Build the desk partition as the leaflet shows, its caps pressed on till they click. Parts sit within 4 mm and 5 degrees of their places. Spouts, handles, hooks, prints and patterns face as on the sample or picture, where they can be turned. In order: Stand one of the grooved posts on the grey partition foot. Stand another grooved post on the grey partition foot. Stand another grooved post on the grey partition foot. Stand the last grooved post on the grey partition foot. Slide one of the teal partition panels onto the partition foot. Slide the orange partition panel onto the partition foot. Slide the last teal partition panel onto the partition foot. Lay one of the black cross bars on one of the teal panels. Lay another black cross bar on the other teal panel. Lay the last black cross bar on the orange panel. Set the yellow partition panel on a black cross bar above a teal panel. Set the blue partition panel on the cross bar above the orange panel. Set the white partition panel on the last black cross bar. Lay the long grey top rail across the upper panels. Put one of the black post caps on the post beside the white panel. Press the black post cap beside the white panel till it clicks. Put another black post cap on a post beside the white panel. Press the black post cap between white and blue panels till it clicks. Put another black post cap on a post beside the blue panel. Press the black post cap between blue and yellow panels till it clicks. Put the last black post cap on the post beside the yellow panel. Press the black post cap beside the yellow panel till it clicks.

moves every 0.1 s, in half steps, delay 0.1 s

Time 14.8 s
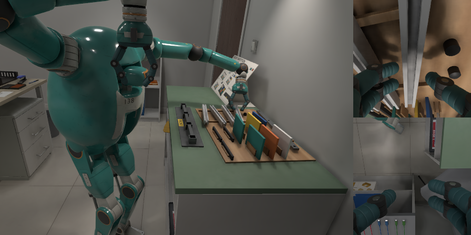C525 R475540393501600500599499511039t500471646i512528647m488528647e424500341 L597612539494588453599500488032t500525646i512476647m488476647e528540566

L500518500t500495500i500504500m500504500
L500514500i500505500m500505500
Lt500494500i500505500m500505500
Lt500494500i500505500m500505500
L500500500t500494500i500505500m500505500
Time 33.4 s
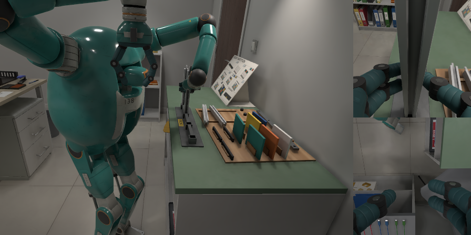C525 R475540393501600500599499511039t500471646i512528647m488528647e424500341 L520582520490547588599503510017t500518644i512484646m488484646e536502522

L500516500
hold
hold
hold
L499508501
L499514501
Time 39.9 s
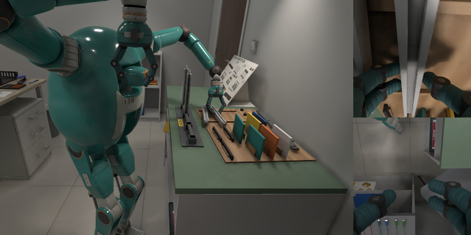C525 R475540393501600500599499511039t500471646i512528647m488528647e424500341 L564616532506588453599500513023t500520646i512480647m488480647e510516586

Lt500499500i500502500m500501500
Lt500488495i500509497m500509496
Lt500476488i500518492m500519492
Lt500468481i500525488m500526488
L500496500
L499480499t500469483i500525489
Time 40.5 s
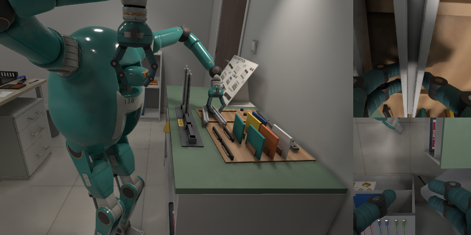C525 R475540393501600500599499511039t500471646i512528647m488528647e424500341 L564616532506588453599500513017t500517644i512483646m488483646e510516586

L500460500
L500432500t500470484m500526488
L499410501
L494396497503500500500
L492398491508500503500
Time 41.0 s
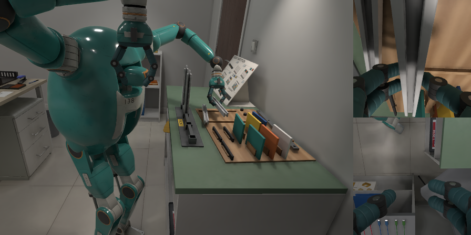C525 R475540393501600500599499511039t500471646i512528647m488528647e424500341 L564600532506588453599500513017t500517644i512483646m488483646e504512589

L482424478520500504500
L470454465532500503500
L466476458537502501500
L468482456537500501500e537486469
L466484458538500503500e547482459
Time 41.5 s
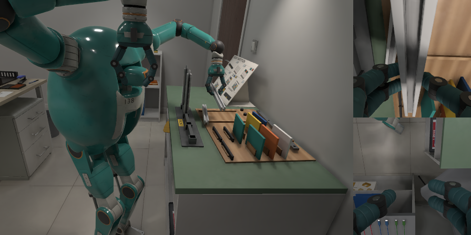C525 R475540393501600500599499511039t500471646i512528647m488528647e424500341 L557585524504597476599499512017t500517644i512483646m488483646e502508589

L466484458538500503500e553480451
L465486459537500504500e556480443
L468484459535500503500
L466486458538500503500
L465486456538500503500
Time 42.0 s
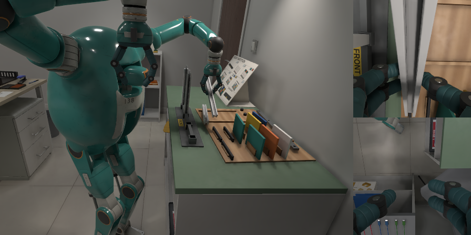C525 R475540393501600500599499511039t500471646i512528647m488528647e424500341 L548581514501599511599498511017t500517644i512483646m488483646e515503575

L465486456537502504500
L466486458537502504500
L466486458537500504500
L465486459537500504500e532484391
L465488459537500504500e524488388
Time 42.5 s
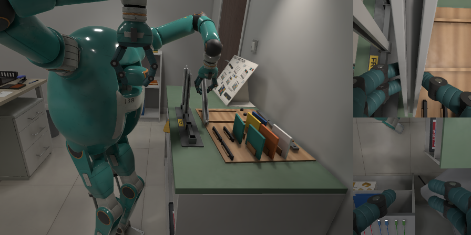C525 R475540393501600500599499511039t500471646i512528647m488528647e424500341 L538578503498590544600498509017t500517644i512483646m488483646e529499550

L466488458537500504500e517494386
L465486456537500504500e504486381
L463490458538500506500e491480372
L465488459537500504500e478478373
L465488459535500503500e468484377
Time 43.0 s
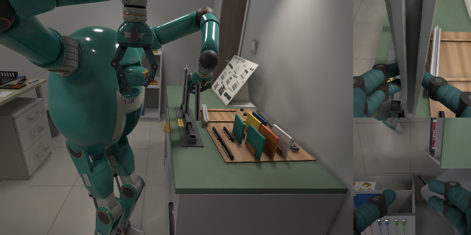C525 R475540393501600500599499511039t500471646i512528647m488528647e424500341 L529574493495568573600499508017t500516644i512483646m488483646e533495518

L467496462532500505500e474506393
L473500468528500504500e475514411
L484518480518500502500e480516434
L495524491508500500500e489514461
L499518499
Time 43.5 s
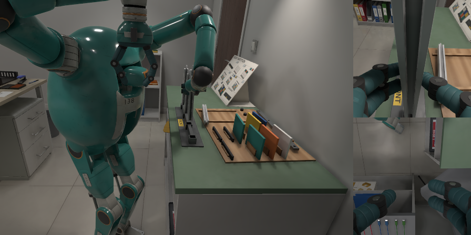C525 R475540393501600500599499511039t500471646i512528647m488528647e424500341 L522575485493549587600500507017t500516644i512483646m488483646e526496491

hold
hold
hold
L501504501500498503500
L503506503500494506500
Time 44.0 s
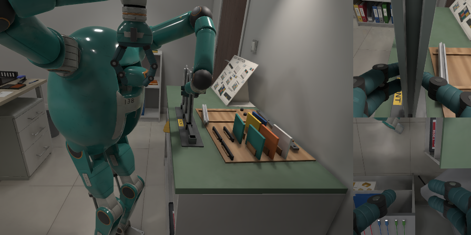C525 R475540393501600500599499511039t500471646i512528647m488528647e424500341 L522577485493548587600501508017t500516644i512483646m488483646e525497489

L504510504
L504510502500496503500
L501512499
L500512500
L500512500t500471485i500526488
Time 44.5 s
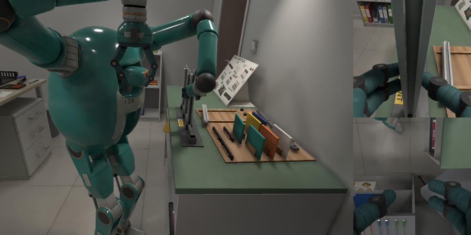C525 R475540393501600500599499511039t500471646i512528647m488528647e424500341 L522580486488548587599504511017t500516644i512483646m488483646e527500490

L500512500
L500510500
hold
hold
L500508500
L500514500
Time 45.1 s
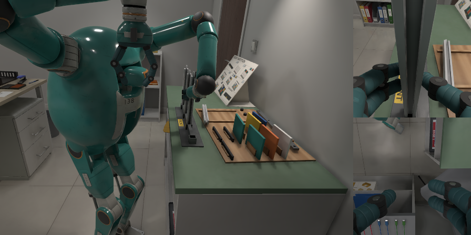C525 R475540393501600500599499511039t500471646i512528647m488528647e424500341 L522581486488548587599504511017t500517644i512483646m488483646e527501489

L500518500
L499516501
L499510501
hold
hold
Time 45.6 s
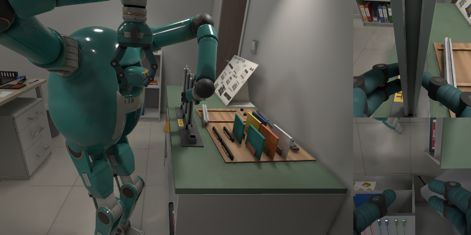C525 R475540393501600500599499511039t500471646i512528647m488528647e424500341 L522584486488548587599504511017t500517644i512483646m488483646e528503488

L501508501
L501514501
L501516501
L501514499
L500510500
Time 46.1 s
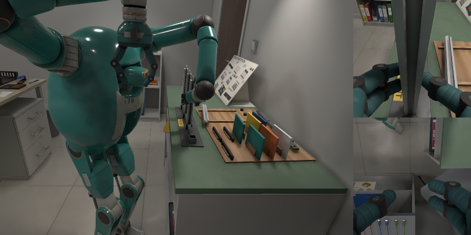C525 R475540393501600500599499511039t500471646i512528647m488528647e424500341 L522586486488548587599504511017t500517644i512483646m488483646e528505488

L500508500
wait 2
L500504500
L500502500
hold
L499502501
hold
L500502500
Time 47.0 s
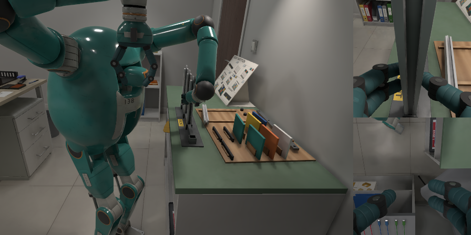C525 R475540393501600500599499511039t500471646i512528647m488528647e424500341 L522586486488548587599504511017t500517644i512483646m488483646e528505488

Lt500478489i500520491m500520491
Lt500492498i500507498m500507498
L500500500t500501500i500499500m500499500
Lt500502500i500498500m500498500
Lt500503500i500497500m500497500
Lt500503500i500496500m500496500
L500498497t500507500i500494500m500494500
L502492485
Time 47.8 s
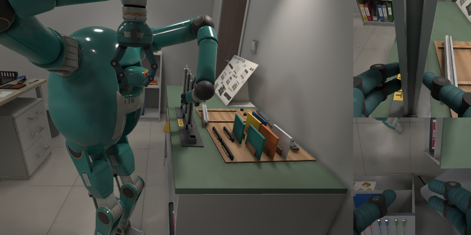C525 R475540393501600500599499511039t500471646i512528647m488528647e424500341 L522586486488548587599504511024t500521645i512479647m488479647e528505488

L505484468497500500500
L515476451492502500500
L525474444483502499500i500501500m500501500
L531484460472502499500t500496499i500503499m500504499
L536496480465502500500t500499501i500501500m500501500
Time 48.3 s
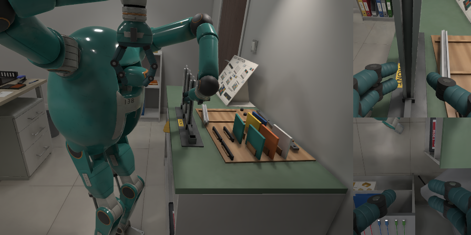C525 R475540393501600500599499511039t500471646i512528647m488528647e424500341 L525582476489554584599504510035t500527645i512474647m488475647e526503486

L540502496462502500500t500496499i500503499m500503499
L541502503462502500500t500501501i500500501m500499501
L539502513463504499500m500499500
L539502521463504499500
L537502534462502500500
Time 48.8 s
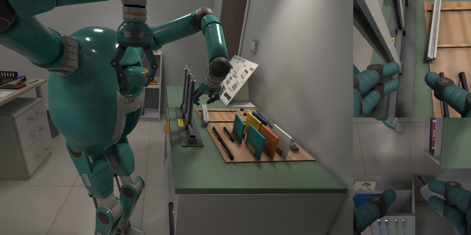C525 R475540393501600500599499511039t500471646i512528647m488528647e424500341 L536582474491579561600506507032t500525645i512476647m488476647e530496501

L536502548462502500500
L534504564463502499500e498484627
L528508575463502499500e489494635
L520514583462502500500e479504648
L514520588463502499500
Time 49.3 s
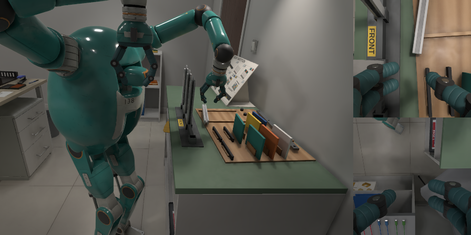C525 R475540393501600500599499511039t500471646i512528647m488528647e424500341 L545583487493595530600506502033t500526646i512476647m488476646e531492533

L511524588463502499500
L510526584463504499500
L505532582463504499500
L503534577463502499500
L502534572465502500500
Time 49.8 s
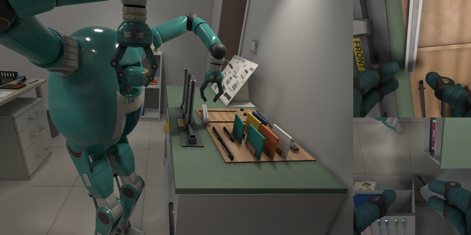C525 R475540393501600500599499511039t500471646i512528647m488528647e424500341 L548590509495600496600505498033t500526646i512476647m488476646e518501571

L500536568463504501500
L500538565462504500500
L500540562462502500500
L501538557463504499500
L500540550468504497500
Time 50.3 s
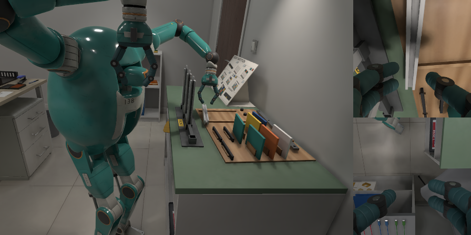C525 R475540393501600500599499511039t500471646i512528647m488528647e424500341 L548599527495592462600503494033t500526646i512476647m488476646e500509590

L502538534479502498500
L501532518490500498500
L500520506496502498500
hold
L499500499500500500500
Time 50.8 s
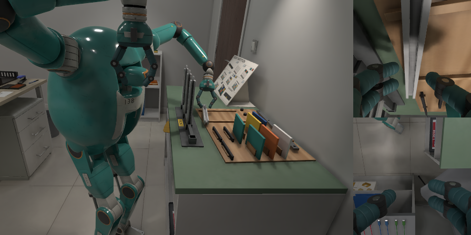C525 R475540393501600500599499511039t500471646i512528647m488528647e424500341 L548608535496585447600500493033t500526646i512476647m488476646e499511592

hold
hold
L501510499
L502522496
L502526496500498500500
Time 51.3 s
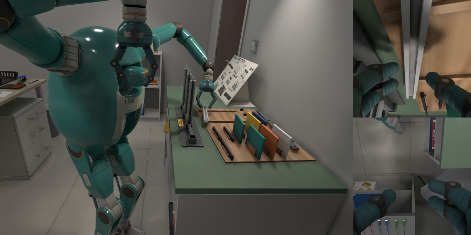C525 R475540393501600500599499511039t500471646i512528647m488528647e424500341 L548609535496585447600500493033t500526646i512476647m488476646e499512592

L500524497
L500522500
L500520500t500495500i500505500m500503501
L500512500i500506500m500504501
L500506500t500495500i500506500m500505500
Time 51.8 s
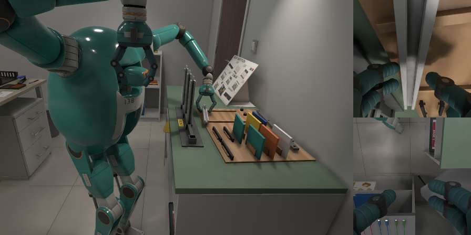C525 R475540393501600500599499511039t500471646i512528647m488528647e424500341 L548615534496585447600500494031t500525646i512477647m488476646e503513589

Lt500495500i500506500m500506500
Lt500495500i500501500m500506500
Lt500499500m500506500
Lt500494498i500507498m500505498
Lt500481492i500517494m500514494
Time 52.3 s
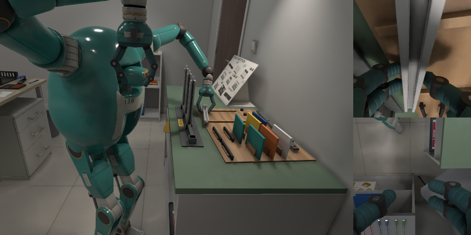C525 R475540393501600500599499511039t500471646i512528647m488528647e424500341 L549616534497585447600500494021t500520646i512481647m488482648e504513589

Lt500470484i500525489m500522489
L500496500t500467481i500527487m500525488
L500482500t500467481
L500462497503500500500t500468482m500525488
L498442480511500500500
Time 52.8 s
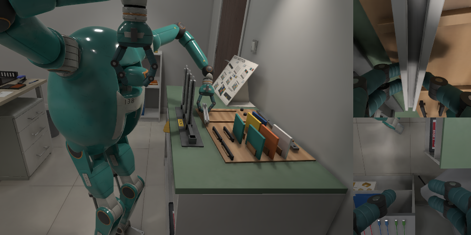C525 R475540393501600500599499511039t500471646i512528647m488528647e424500341 L549614534496585447600500494017t500517645i512484647m488484646e503513590

L497432462518500499500
L499438443527500500500
L500450432535498500500
L500458426537496499500
L500458426537496499500
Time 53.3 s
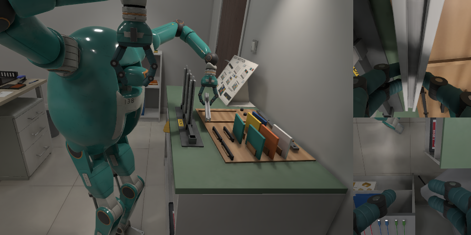C525 R475540393501600500599499511039t500471646i512528647m488528647e424500341 L548599521497595468600502494017t500517645i512484647m488484646e502509589

L500456429537496499500
L498454428537496499500
L497456426535496500500
L494456426535496500500
L493456428537496501500
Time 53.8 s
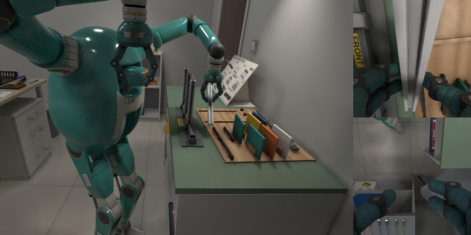C525 R475540393501600500599499511039t500471646i512528647m488528647e424500341 L548588502498600502600502497017t500517645i512484647m488484646e521502568

L491456429537496501500
L489458429535496500500
L486460429537496501500
L481464430535496503500e509482366
L477468431535496503500e498486368
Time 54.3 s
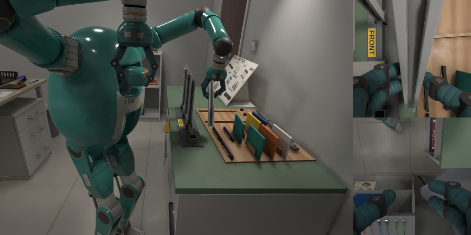C525 R475540393501600500599499511039t500471646i512528647m488528647e424500341 L545577484495593536600504502017t500517645i512484647m488484646e531494535

L473472432535496500500
L467480432535498500500
L464484432537498501500
L460490433537498501500e460516368
L453498435535498500500e447520369
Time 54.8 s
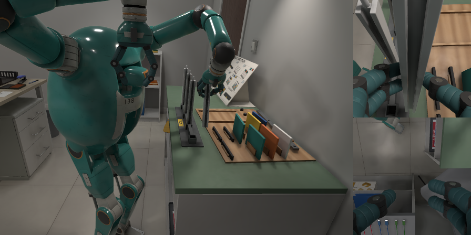C525 R475540393501600500599499511039t500471646i512528647m488528647e424500341 L536570466493576565600505506017t500517645i512484647m488484646e529495499

L450504434534500498500e438532377
L453512443531500498500e444546396
L461520455526500498500e452550419
L478530474516500499500e471544448
L493526490
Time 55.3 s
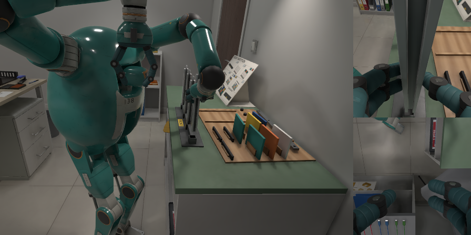C525 R475540393500600500599500511039t500471646i512528647m488528647e424500341 L524573452493555583600502507017t500517645i512484647m488484646e514505469

L499518499
hold
hold
hold
L500506500501500501500
L501512501
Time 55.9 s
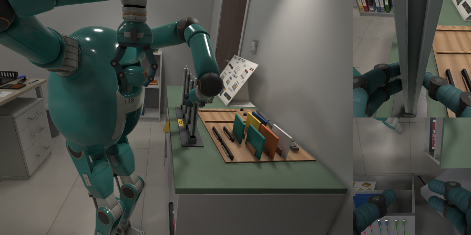C525 R475540393501600500599499511039t500471646i512528647m488528647e424500341 L524576451493554584600502507017t500517645i512484647m488484646e513508466

L503514500501500501500
L503512500
L500512500
L500514500
L500514500
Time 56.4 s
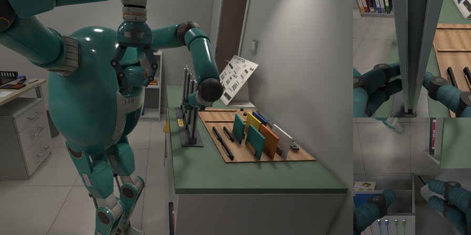C525 R475540393501600500599499511039t500471646i512528647m488528647e424500341 L524580451492553584600503507017t500517645i512484647m488484646e513511466

L500512500
L500508500
hold
hold
hold
L500506500
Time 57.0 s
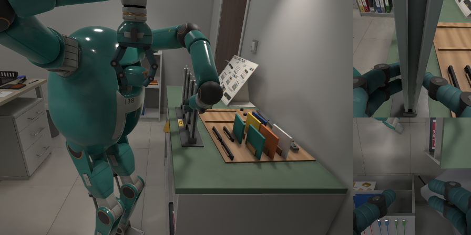C525 R475540393501600500599499511039t500471646i512528647m488528647e424500341 L525582452492553584600502507017t500517645i512484647m488484646e513513465

L501512499
L503516500
L501514501
hold
hold
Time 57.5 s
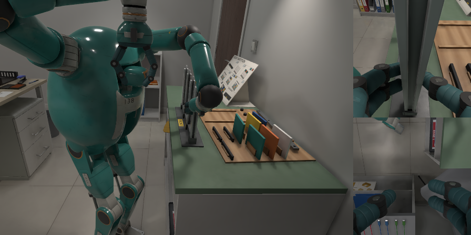C525 R475540393501600500599499511039t500471646i512528647m488528647e424500341 L525585452492553584600503507017t500517645i512484647m488484646e513515465

hold
L500506500
L500512500
L500514500
L500512500
hold
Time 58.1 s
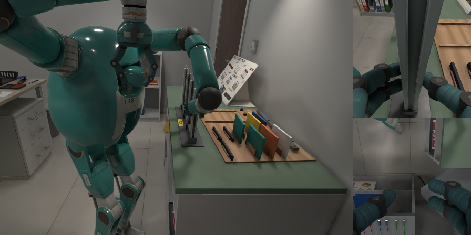C525 R475540393501600500599499511039t500471646i512528647m488528647e424500341 L525587452492553584600503507017t500517645i512484647m488484646e513516465

hold
L500508500
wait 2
L500504500
L499502499
hold
L500502500
Lt500469483i500527487m500526487
hold
R501500499t500505500i500496500m500496500 Lt500476488i500521491m500520491
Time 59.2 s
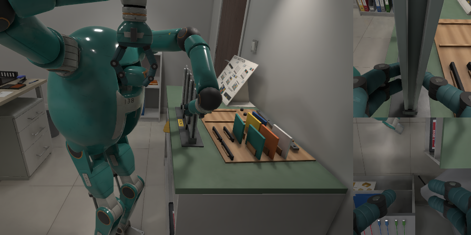C525 R475540393501600500599499511039t500471646i512528647m488528647e424500341 L525587451492553584600502507017t500517645i512484647m488484646e513516464

R503506489500506500500i500490500m500490500 Lt500491497i500507498m500507498
R506514478500512500500t500505500i500495500m500495500 L500500500t500501500i500499500m500499500
R511524462500522500500t500506500i500495500m500495500 Lt500502500i500498500m500498500
R516532450499528499500t500505500i500496500m500496500 Lt500503500i500497500m500497500
R515538443499532499500t500507498i500494499m500494499 Lt500503500i500496500m500496500
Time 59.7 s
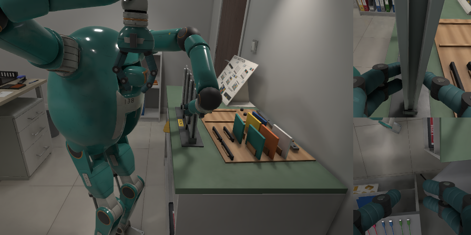C525 R477543387501600500600499499025t500478646i512521647m488521647e421502340 L525587451492553584600502507022t500520645i512481647m488481647e513516465

R516540438497536500500t500502500i500498500m500498500 L500498497t500508500i500492500m500493500
R518540437499536499500t500507498i500495499m500495499 L499490484t500505500
R518540437499536499500t500499501i500501501m500501501 L503478468499500501500i500496500e474502478
R517540436499536499500i500501500m500501500 L505456452492500500500e459484470
R517540436499536499500 L509434445483500499500e454462474
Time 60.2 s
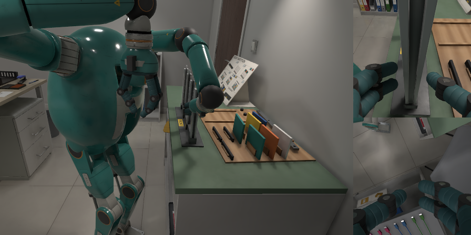C525 R482554370501600499594499467015t500484645i512516646m488516646e415506338 L525583447492554584600503507035t500527645i512474647m488474647e511517462

R518538437499536499500i500501500m500501500 L511422459473500498500e473428500
R518542437497536500500 L514422479466500496500
R519540438496536498500 L515420489462500494500
R519540438497536497500 L513422493461502496500
R518540437499534499500 L513424502462502497500
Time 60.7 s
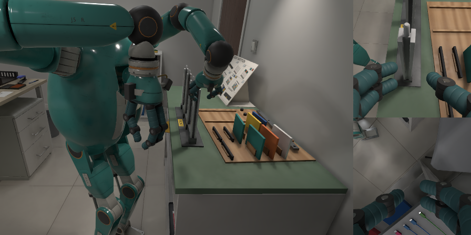C525 R487565353501600497578497438019t500482646i512518646m488518646e413510337 L529563438495576565600501507035t500527645i512474647m488474647e506497465

R515540437499534499500 L516424515462500497500
R518540437497536497500 L521428540462500497500
R519538438497536497500 L524434565465500497500
R516536444499532499500 L525446586470500497500
R515532448499530499500e513508499 L526458599475500499500e521460647
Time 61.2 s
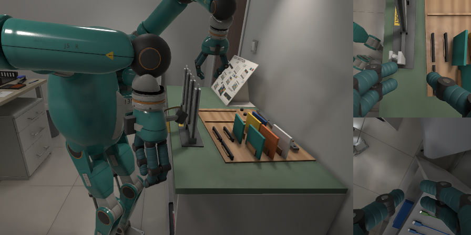C525 R492575336501600496554496416019t500482646i512518646m488518646e416515336 L534544447498594535600500506035t500527645i512474647m488474647e508473491

R511526459497524497500 L526466607479500501500e528484657
R509516475497514497500 L524472608479500501500e523502654
R505508487499506499500 L521476611477500499500e506508653
R499504496500502500500 L518486611479500501500e505532656
L514492610480500499500e497544647
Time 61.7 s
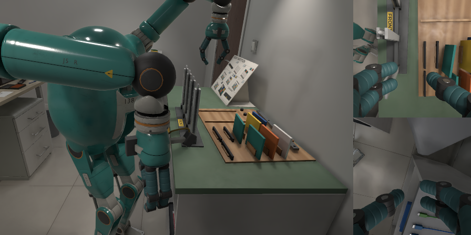C525 R494581328502600495540495409019t500482646i512518646m488518646e418516336 L540536475499599514600500506035t500527645i512474647m488474647e512468532

R500498500 L512496601482500498500e485546631
L507502575486500499500e484538591
L505498550490500501500e489530559
L502500523
hold
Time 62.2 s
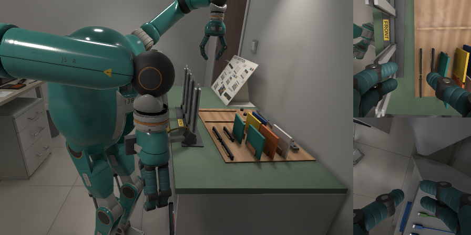C525 R494580328502600495540494408019t500482646i512518646m488518646e418516336 L542535496500600500600500506035t500527645i512474647m488474647e510479562

L501502499
hold
hold
B500500504
B499499512
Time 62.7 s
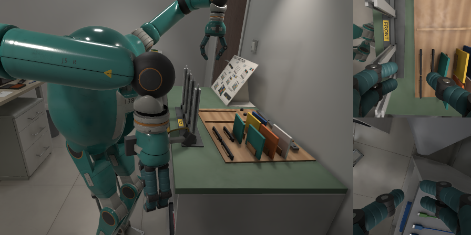C525 R494580328502600495540494409019t500482646i512518646m488518646e418516336 L542535496500600500600500506035t500527645i512474647m488474647e510479563

B498498521
B498498530
B498497538
B497496545
B497496553
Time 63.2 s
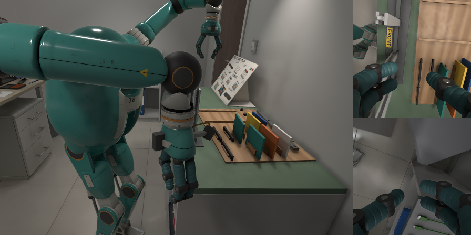C525 R508580335503600495549494413019t500482646i512518646m488518646e429516335 L538535507499600500599500516035t500527645i512474647m488474647e501479569

B497496559
B496495564
B496494570
B496494575
B495494578
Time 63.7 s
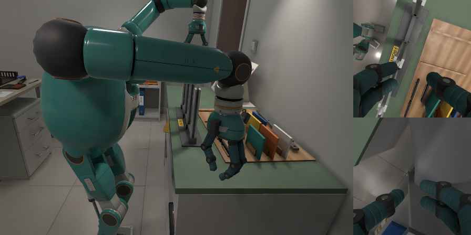C525 R535580356504600496569495427019t500482646i512518646m488518646e458516337 L524535530499600500592500539035t500527645i512474647m488474647e474479581

B495494580
L499500501 B495494581
B495494583
B495493583
B496493581
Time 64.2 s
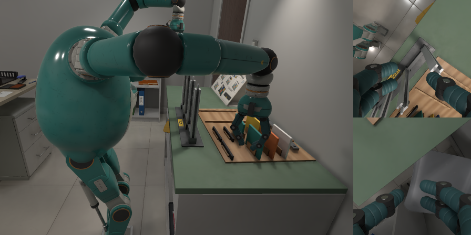C525 R562580391505600497587495451019t500482646i512518646m488518646e493516349 L499535554499600500576500565035t500527645i512474647m488474647e436479588

B496494579
B496494577
B495494572
B496495567
B496496562
